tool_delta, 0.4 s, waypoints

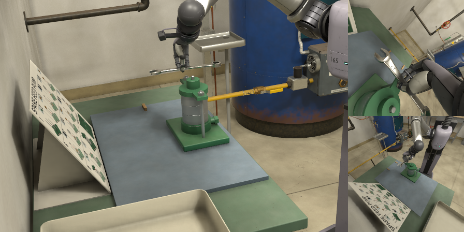R -14 442 1335, -2 100 -2, -23 2 97, 14, tips 12 26 104, 17 54 105, 3 51 104, -10 49 103. Base. Camera 658, -3 41 91, 100 8 0

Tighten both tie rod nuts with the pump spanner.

R522644602500500487486t501511497i500494498m500495498r499498499 B500500500
